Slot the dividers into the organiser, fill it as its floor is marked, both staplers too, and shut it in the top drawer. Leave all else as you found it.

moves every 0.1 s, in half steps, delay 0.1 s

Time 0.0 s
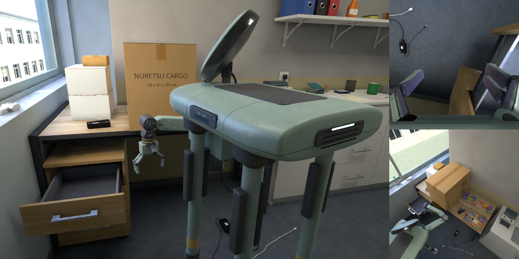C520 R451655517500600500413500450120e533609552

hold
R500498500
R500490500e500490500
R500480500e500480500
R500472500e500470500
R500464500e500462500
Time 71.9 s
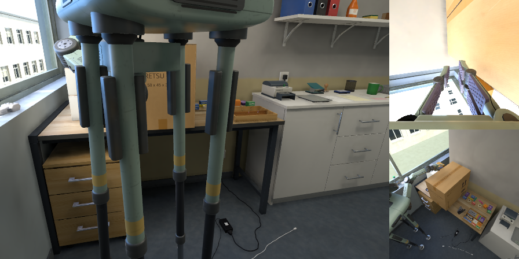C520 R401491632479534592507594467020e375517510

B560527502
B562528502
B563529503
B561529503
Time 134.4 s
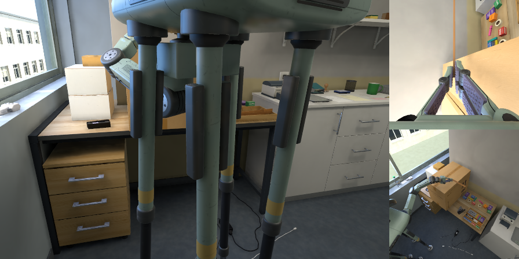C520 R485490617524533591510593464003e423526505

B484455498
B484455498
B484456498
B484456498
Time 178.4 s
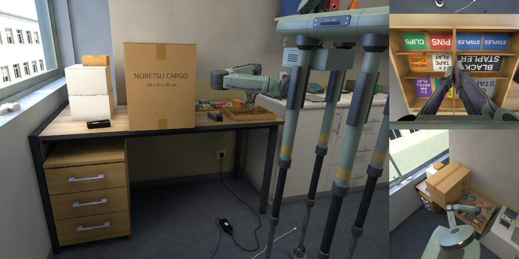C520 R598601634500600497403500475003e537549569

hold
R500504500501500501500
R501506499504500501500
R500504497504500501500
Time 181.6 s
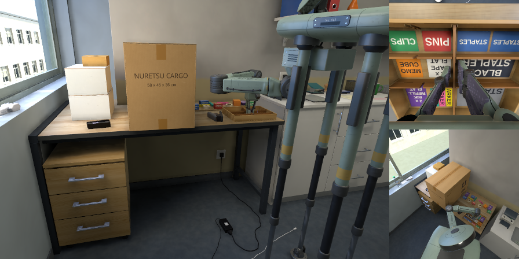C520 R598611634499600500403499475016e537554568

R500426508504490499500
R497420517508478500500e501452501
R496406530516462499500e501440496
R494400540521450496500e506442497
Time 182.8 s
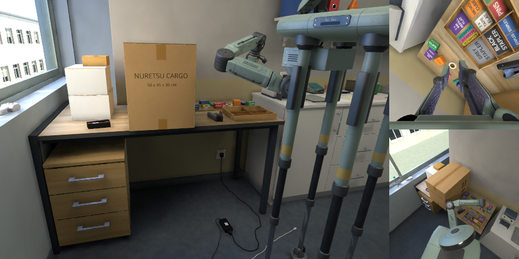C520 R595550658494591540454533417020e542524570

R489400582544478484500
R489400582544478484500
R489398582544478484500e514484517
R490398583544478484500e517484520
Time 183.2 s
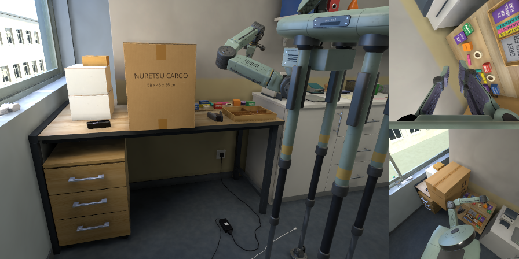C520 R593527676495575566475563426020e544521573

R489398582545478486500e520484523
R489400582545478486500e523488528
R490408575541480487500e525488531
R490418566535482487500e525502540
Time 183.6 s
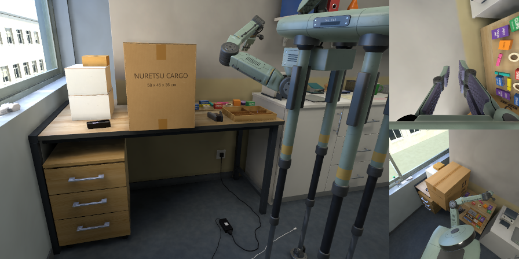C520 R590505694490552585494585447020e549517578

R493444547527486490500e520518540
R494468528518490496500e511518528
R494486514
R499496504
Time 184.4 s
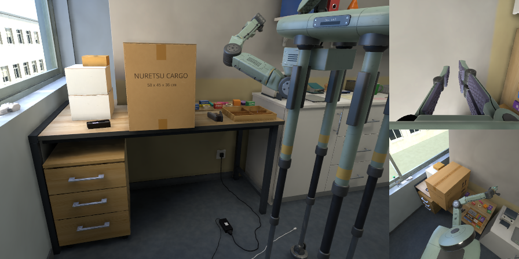C520 R589491705483534593506594466020e554518586

B499502500
B497506500
R500500500501500499500 B494512500
R499498499 B491518500
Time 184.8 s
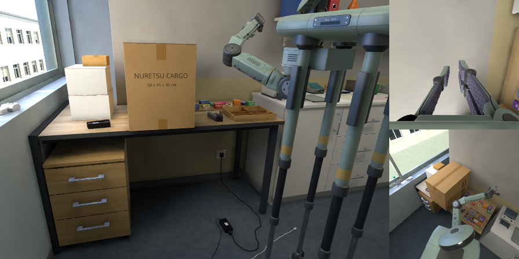C520 R588491703483534593506594466020e553518585

B489523501
B486528501
B484532501
B482536500
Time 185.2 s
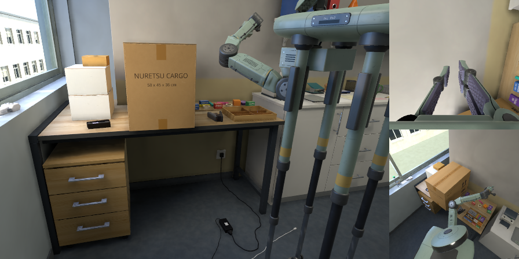C520 R581491693483534593506594467020e547518576

B481539500
B480541501
B479541501
B479541501
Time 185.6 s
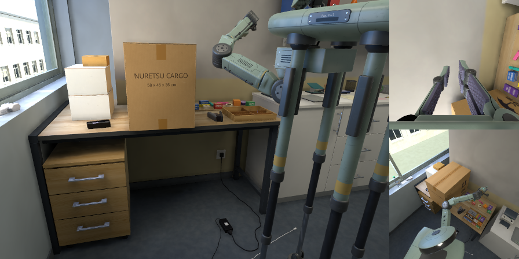C520 R570491676483534593506594467020e537519560

B480540501
B482537501
B483534500
B485530500
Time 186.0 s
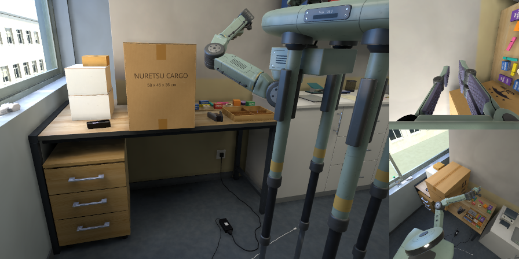C520 R560491660483534593506594467020e527519543

B488525501
B490520501
B493515500
B496508500
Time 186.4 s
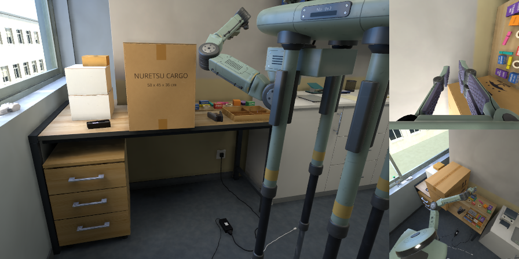C520 R554491650483534593506594467020e520519532

B499503500
B500503500
B502506500
B503510501
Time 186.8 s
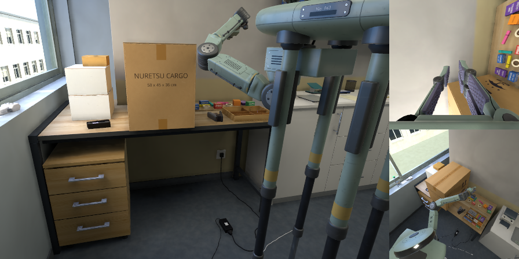C520 R552491648483534593506594467020e518519529

B505514501
B506517501
B507521501
B508524501
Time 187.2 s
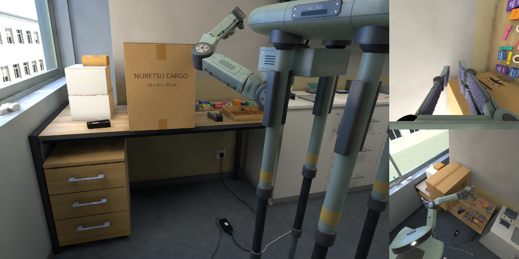C520 R544491646482534592506594467020e510518527

B509527501
B510529501
B511532501
B512535502
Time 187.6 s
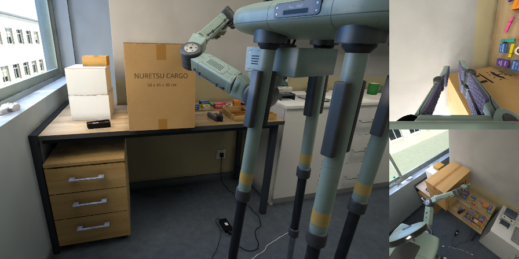C520 R532491643482534592507594467020e500518525

B513538502
B514539502
B514540502
B514541502
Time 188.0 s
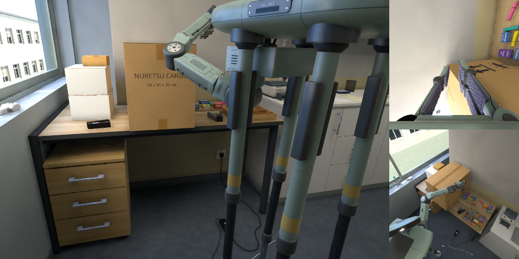C520 R513491639482534592507594467020e483518520

B515543502
B515544502
B516545502
B515544502
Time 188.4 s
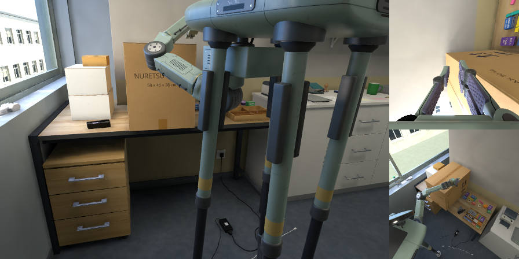C520 R493491633481534592507594467020e463518515

B515544502
B515543502
B515542502
B514541502
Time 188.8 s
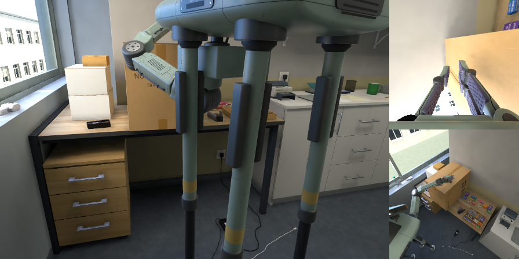C520 R471491628481534592507594467020e443519509

B514541502
B513539502
B512536502
B511533502
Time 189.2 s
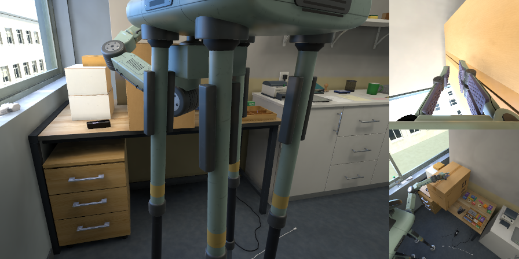C520 R452491623480534592507594467020e424519503

B511531502
B510528501
B509525501
B507522501
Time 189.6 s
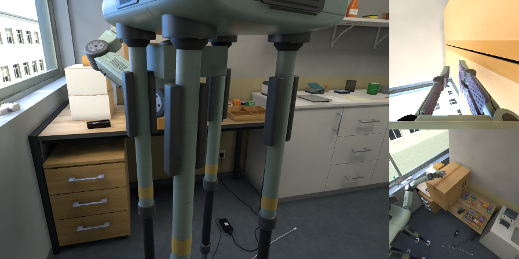C520 R438491619480534592508594467020e410519499

B506519501
B505515501
B504511501
B503507500
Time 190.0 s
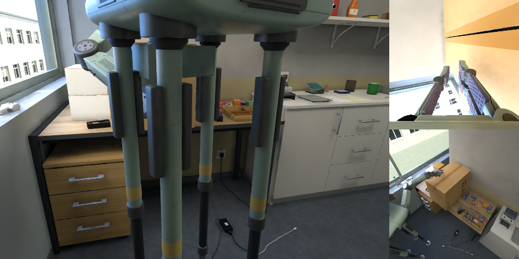C520 R429491616479534592508594467020e401519496

hold
B503502500
B508504501
B516508501
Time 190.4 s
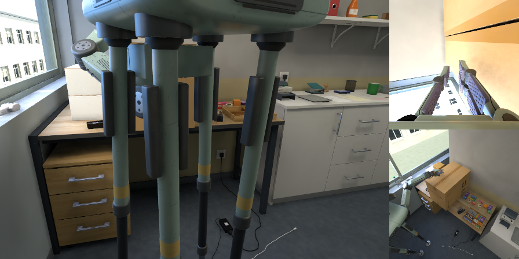C520 R428491616479534592507594467020e398519496

B525511501
B533515501
B540518501
B545521502
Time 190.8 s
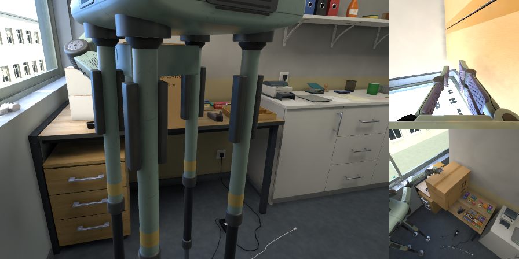C520 R414491624479534592508594467020e384518504

B552524502
B556525502
B559527502
B560528503
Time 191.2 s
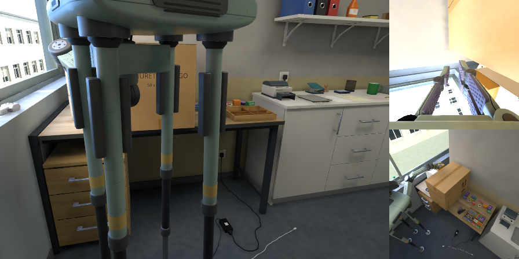C520 R392491635478534592508594467020e367518513

B563529503
B562528502
B561527502
B560527502
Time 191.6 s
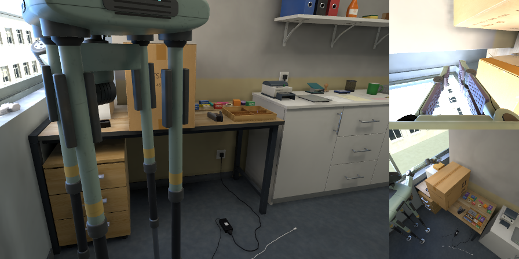C520 R365491650478534591508594467020e341519527

B557526502
B553525502
B547522502
B540518502
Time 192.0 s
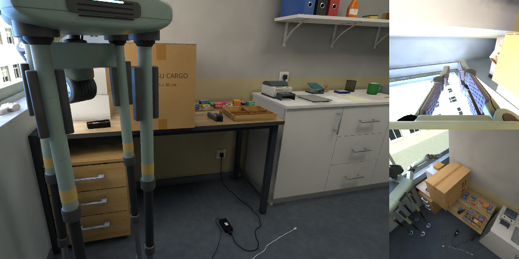C520 R340491663477534591509594467020e316518541

B534515501
B527512501
B519509501
B511505501
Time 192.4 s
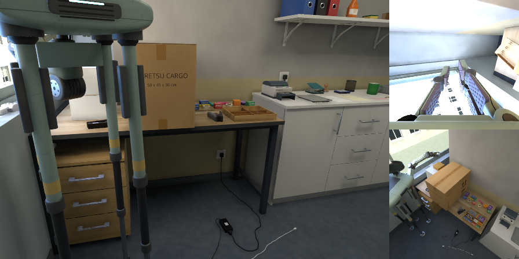C520 R325491670477534591509594467020e299519549

hold
hold
hold
hold
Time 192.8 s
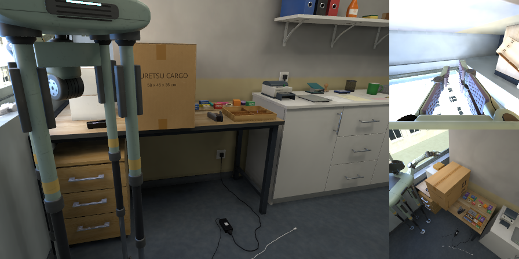C520 R325491671477534591508594467020e298519550

hold
hold
hold
R476522499499498499500
R452544497496496499500
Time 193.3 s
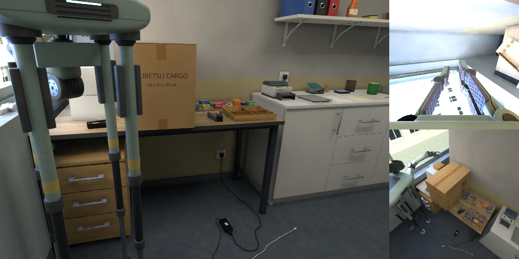C520 R324491671477534591509594467020e298519550

R426566497493496499500e470536476
R414580499492494497500e469542472
R412586508487492490500e480542489
R418590523480492483500e496532510
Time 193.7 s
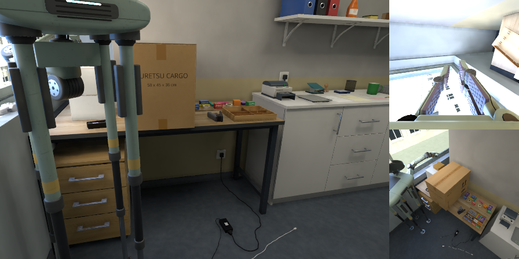C520 R310504670474538589511592463020e292526545

R424594537472492475500e513522533
R433594547466492469500e532512555
R442600547466490466500e542508565
R455604540468486465500e549508567
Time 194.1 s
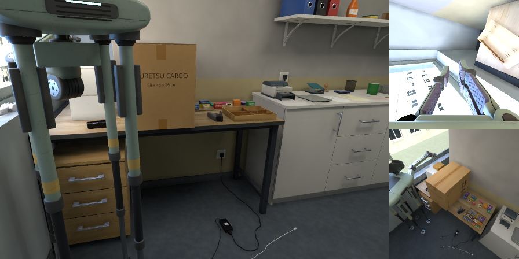C520 R293525677478559577530580447020e295532552

R472606525473480462500e544516561
R487608516479474462500e532526541
R496608504482470465500
R501612499482470465500
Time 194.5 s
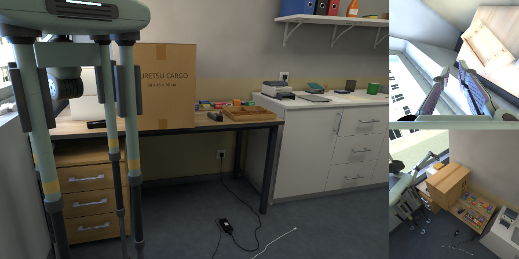C520 R286548684488578561557556439020e304535564

R506612497483472463500
R506612497483470463500
R504602499487472467500
R503596500490472473500
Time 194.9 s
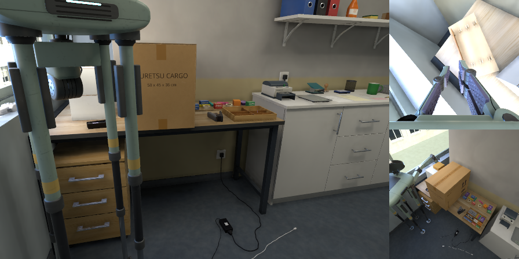C520 R286572683499588548581529449020e308544569

R499588501496474479500
R500584503497474480500e499536496
R497570503499478484500
R499552501500482489500
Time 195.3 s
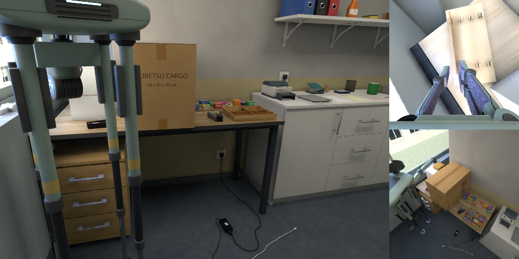C520 R287593684507589545594510467020e309553571

R501530501499490493500
hold
R500498500500500500500
hold
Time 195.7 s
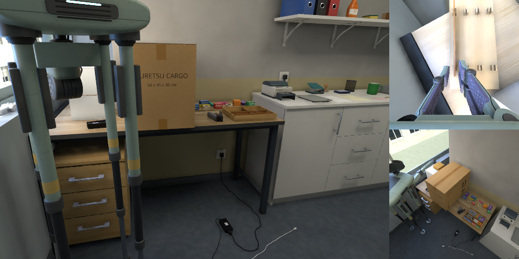C520 R287600684508589544597504474020e310557571

hold
R501514501
R500528500
R500532500
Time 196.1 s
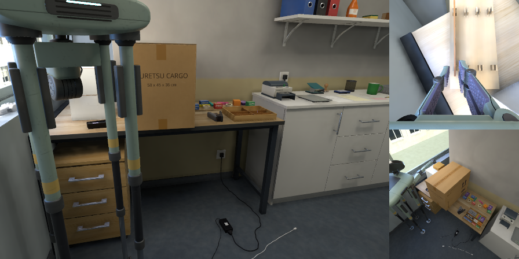C520 R287601684508589545597504475020e310557571

R501526499
R501520499503500500500
R500516500
hold
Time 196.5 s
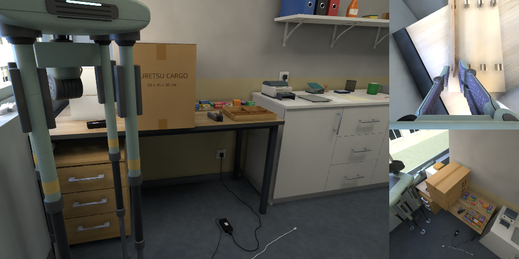C520 R287607684508589545597505475020e309561570

R500502500
R500500500500500500480
hold
hold
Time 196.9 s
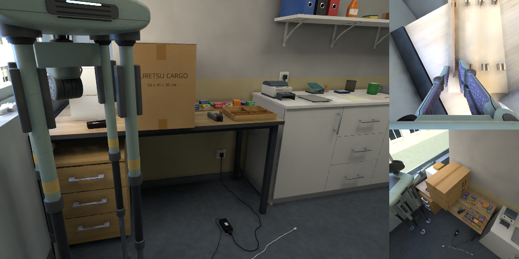C520 R287608684508589546597504475019e309562570

R500498500
hold
hold
hold
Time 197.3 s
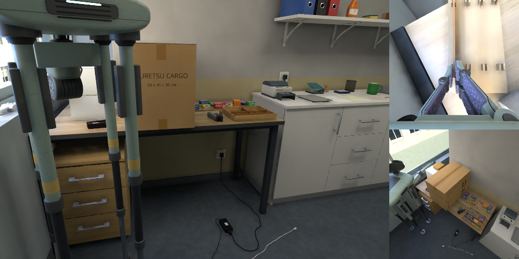C520 R287608684508589546597504475003e309562570

hold
hold
hold
R500486500
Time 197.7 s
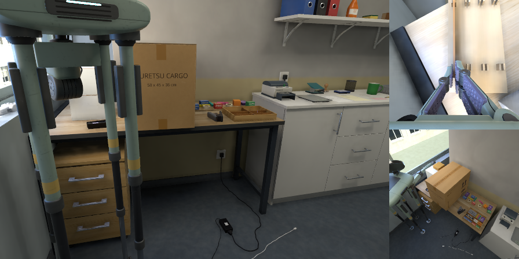C520 R287608684508589546597504475003e309562570

R501472499499500499500
R517474492497502494500
R535486484497504489500
R544496482496506484500
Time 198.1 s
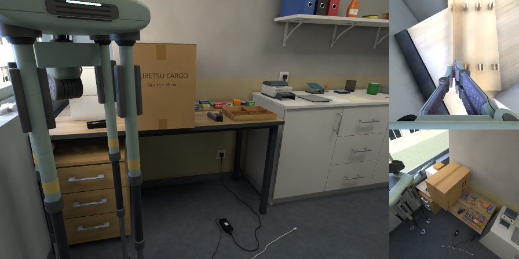C520 R288604683510589545597503474003e309560570

R545504480494508483500
R531516489496506487500
R513524496e500510497
R496520501500508500500e506496506
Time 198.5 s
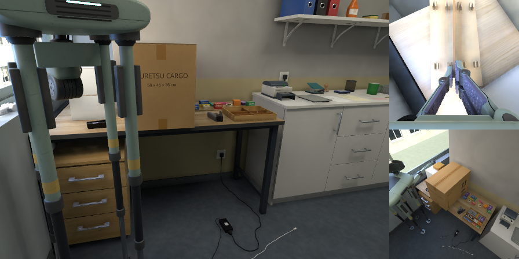C520 R297605680521589541595492470003e307564568

R490508504501516504500
R489502506504518507500
R492500506506518511500
R490500504506518514500
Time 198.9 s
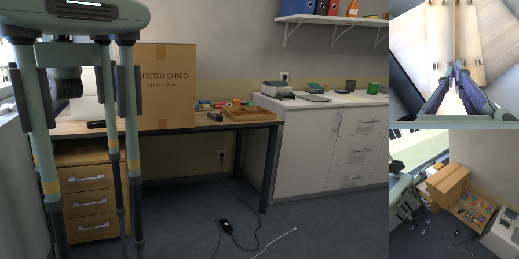C520 R296608680523589540592494461003e309562570

R493498504506518514500
R493500504507518513500
R493500504507518510500
R492500506507520510500
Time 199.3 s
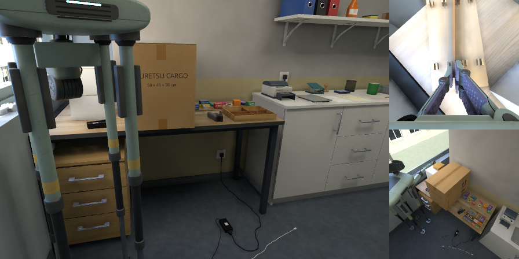C520 R294607681519589542586505449003e309562570

R492500506507520510500
R493500507508518511500
R494500506508518511500
R493500504510518510500
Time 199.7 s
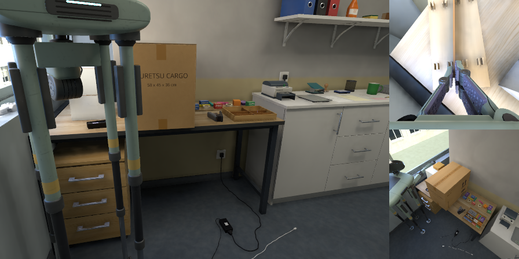C520 R292608682519588544577514438003e310562570

R493500504508516508500
R494500503506510506500
R499500501501504501500
hold
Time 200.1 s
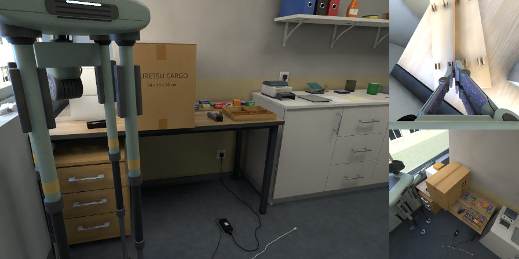C520 R291607683518586547569523431003e309563569

hold
R500500500503510503500
R500500500507518507500
R499502501508520508500
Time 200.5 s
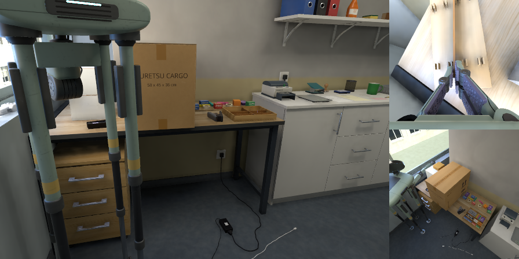C520 R291607683519586547566524429003e309563570

R499502501510520507500
R499502501510522507500
R497502503510522507500
R499500501510520507500
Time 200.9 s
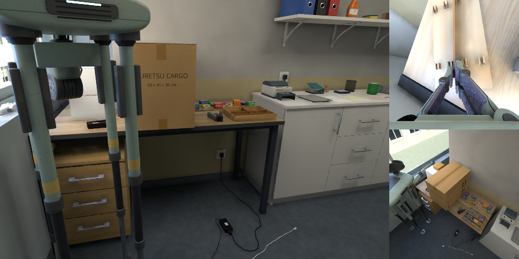C520 R290608684522584550553533422003e308564568

R499500501510518507500
R499500501508518506500
R499502501510516504500
R500502500510514504500
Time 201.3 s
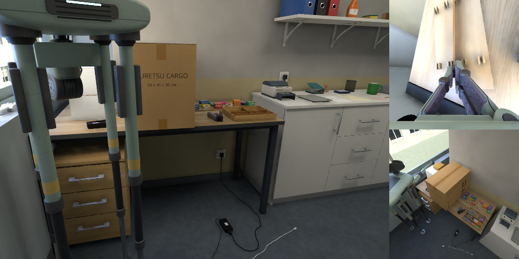C520 R290608684526581553538542417003e308566568

R500502500510514504500
R499500501506510503500
R499500501
hold
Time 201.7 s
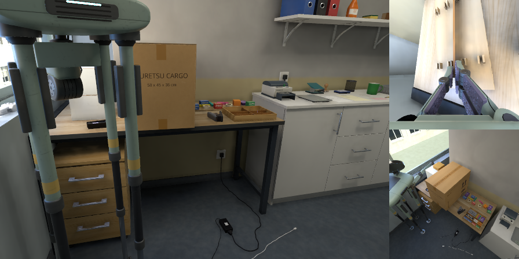C520 R290608684528578555531547417003e307567567

hold
hold
R503482494493496499500
R506460489487492496500e496466504
R503438492490494496500
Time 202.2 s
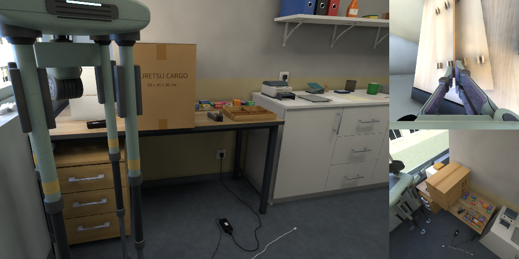C520 R290607684528579554532545417003e307566567

R499422496
R496408499
R496398499
R499388493503504500500
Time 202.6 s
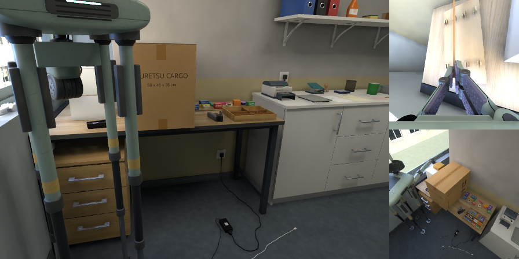C520 R290591683528581551535541416003e307556569

R500388486507510501500
R501386479513514501500e482456479
R506384475514516503500e479458473
R507384473516518504500e484456476
